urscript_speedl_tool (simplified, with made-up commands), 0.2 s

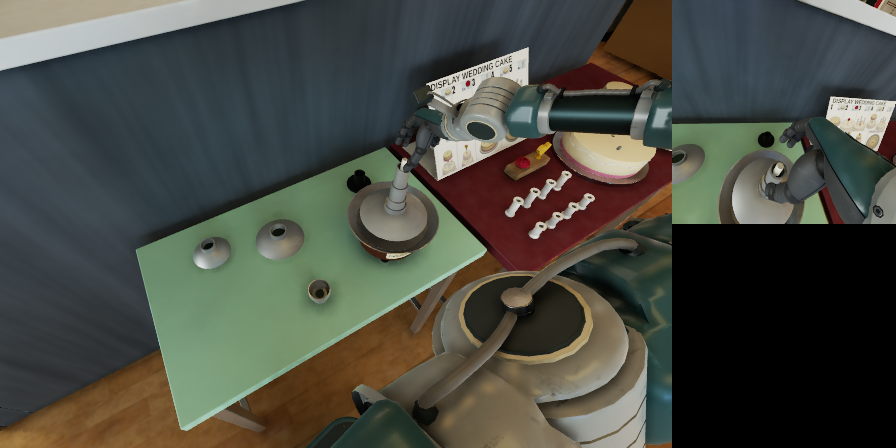R 146 469 525, -36 93 1, 0 -1 100, 63, tips 15 7 125, 24 86 125, 6 86 125, -10 40 66, -21 39 59. Base. Head -41 54. Camera 783, 0 81 59, 100 0 0

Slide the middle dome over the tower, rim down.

speedl(in_tool([0.159, -0.007, 0.066, 0.00, 0.00, 0.00]), a=5)
rq_move(105)
set_thumb([0.000, 0.009, 0.000])
set_index([0.000, -0.008, 0.000])
set_middle([0.000, -0.017, 0.000])
set_ring([0.000, 0.000, -0.005])
set_little([-0.001, -0.005, -0.001])
set_base([0.000, 0.000, 0.00])
set_head([0.00, 0.00])
